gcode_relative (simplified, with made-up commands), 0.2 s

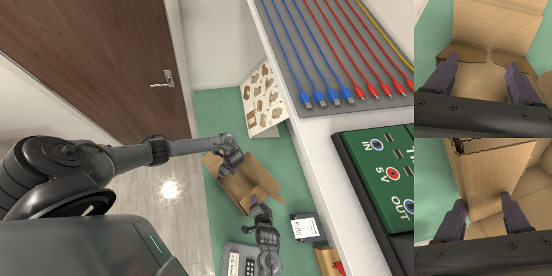R 408 -98 92, 52 37 -77, -14 93 35, 53. L 403 115 82, -4 0 -100, 100 -4 -4, 71. Base. Camera 199 43 971, 26 29 -92, 75 -67 0

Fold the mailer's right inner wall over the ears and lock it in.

T1 G91 G1 X0.6 Y3.3 Z-16.3 A-2.4 B0.3 C-1.6 S42.0
T2 G91 G1 X0.0 Y0.0 Z0.0 A0.0 B0.0 C0.0 S71.8
